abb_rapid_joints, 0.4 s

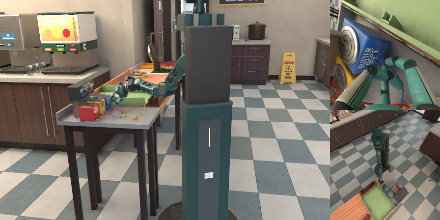R joints -32 35 60 62 -37 115, 578 431 41, 26 56 -79, -34 -71 -61, 17, tips 0 28 103, 8 5 149, -11 6 151. Torso joints 657. Base. Camera -1538 506 645, 93 -19 -30, -21 -98 -2
MoveAbsJ [-31.6,35.0,59.7,62.4,-37.2,115.4], vmax, fine, tool0;
g_MoveTo 17.2;
Set_thumb [0.0,28.4,103.4];
Set_index [8.4,4.8,148.5];
Set_middle [-10.9,6.3,150.6];
Set_torso [656.6];
Set_base [0.0,0.0,0.0];

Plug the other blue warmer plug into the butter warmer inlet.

MoveAbsJ [-31.0,33.1,63.0,62.4,-37.8,116.0], vmax, fine, tool0;
g_MoveTo 1.5;
Set_thumb [0.0,28.4,103.9];
Set_index [-0.4,0.0,143.5];
Set_middle [-0.8,0.2,146.2];
Set_base [0.4,0.0,0.1];
